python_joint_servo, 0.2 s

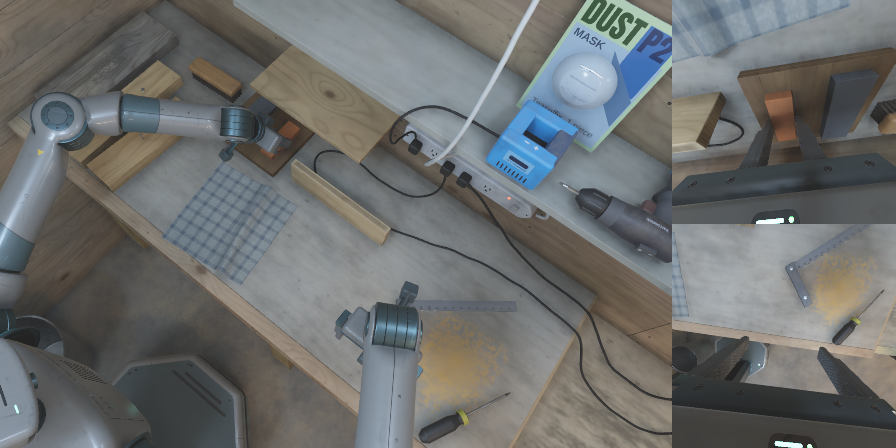R joints -16 135 27 105 133 -83 29, 495 -387 230, 0 0 -100, 0 -100 0, 128. L joints 107 22 -112 77 -99 60 60, 843 139 41, 53 0 -85, 1 100 0, 39. Torso joints 618. Base. Camera 318 -373 1193, 34 19 -92, 61 -79 6
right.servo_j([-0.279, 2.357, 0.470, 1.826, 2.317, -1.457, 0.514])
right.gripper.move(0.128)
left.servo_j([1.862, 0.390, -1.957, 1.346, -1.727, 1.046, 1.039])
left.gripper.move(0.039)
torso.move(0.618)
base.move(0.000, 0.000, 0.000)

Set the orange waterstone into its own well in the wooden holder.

right.servo_j([-0.251, 2.327, 0.462, 1.873, 2.284, -1.421, 0.525])
left.servo_j([1.862, 0.391, -1.955, 1.346, -1.720, 1.048, 1.036])
left.gripper.move(0.030)
